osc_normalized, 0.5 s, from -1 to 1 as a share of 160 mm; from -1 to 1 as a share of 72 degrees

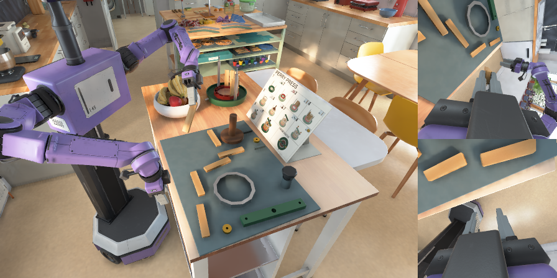R 552 -216 1005, 8 15 -99, 56 -82 -8, 38. L 495 129 1171, 38 -66 -65, 0 -71 71, 11. Base. Camera 915 -606 1674, -33 70 -64, 91 42 -1

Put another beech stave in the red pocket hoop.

[0.002, 0.007, -0.005, 0.000, 0.000, 0.000, 0.19, -0.005, 0.012, 0.003, 0.000, 0.001, 0.007, 1.00, 0.000, 0.000, 0.204]
